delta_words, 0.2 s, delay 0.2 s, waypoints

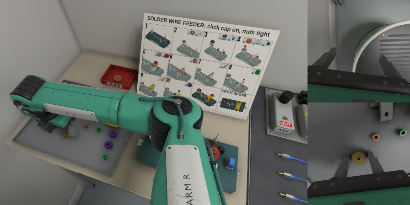R -320 554 294, 0 100 0, 95 0 -32, 49. L -439 1002 21, 4 99 15, 91 2 -41, 110. Camera 1434, -3 80 60, 100 3 0

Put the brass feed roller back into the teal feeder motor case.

R down 2 tipaway 0 close 40 L right 0 tipaway 0
